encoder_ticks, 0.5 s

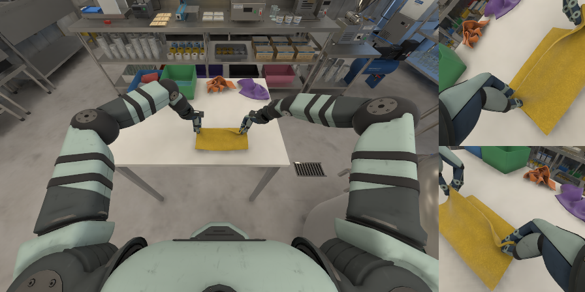R joints 110 27 41 80 17 -22 -21, 580 -111 862, -35 43 -83, 94 21 -28, 0, tips 12 31 105, 20 40 105, 5 41 106, -11 38 103. L joints 95 22 79 66 63 -6 -51, 587 99 861, -36 -12 -92, -92 21 33, 0, tips 12 -31 106, 17 -43 106, 4 -40 106, -10 -39 102. Torso joints 691. Base. Head 0 56. Camera 127 -1 1411, 56 0 -83, 0 -100 0
3302,2359,2512,2964,2237,1792,1813,0,12,31,105,20,40,105,5,41,106,-11,38,103,3131,2297,2948,2803,2765,1981,1472,0,12,-31,106,17,-43,106,4,-40,106,-10,-39,102,691,0,0,2048,2048,2685

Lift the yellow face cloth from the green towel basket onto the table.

3267,2330,2511,2890,2239,1734,1819,0,14,50,97,16,29,100,4,34,103,-11,39,102,3119,2241,2919,2683,2768,1915,1426,0,14,-53,97,16,-31,101,4,-34,103,-10,-39,102,691,0,0,2048,2048,2686
